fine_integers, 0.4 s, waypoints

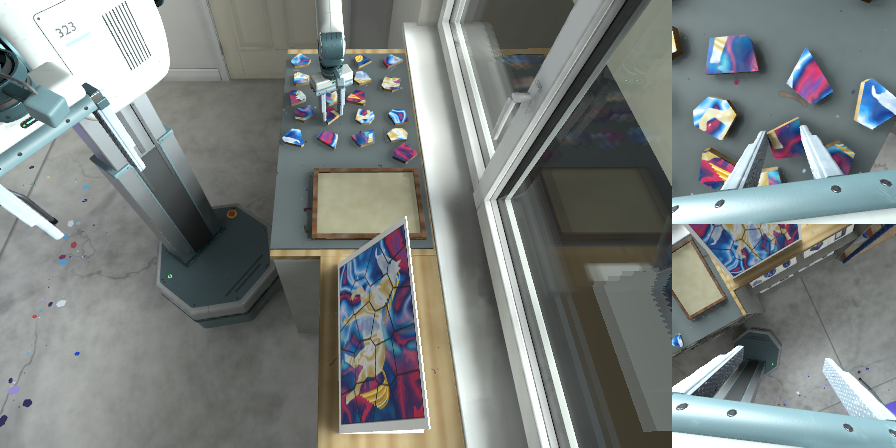R 458 -250 561, 0 0 -100, 0 -100 0, 128. L 319 494 39, 0 -1 -100, -47 -88 1, 52. Base. Camera 905 -302 1004, -29 40 -87, 81 58 0
45808,-25013,56111,31409,-5,-39,12800,31888,49412,3919,30425,-7585,-4,5219,0,0,0

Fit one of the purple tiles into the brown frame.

45773,-25022,56123,31413,-4,-25,12800,41229,45050,7205,31377,1381,-63,4228,-2,3,2
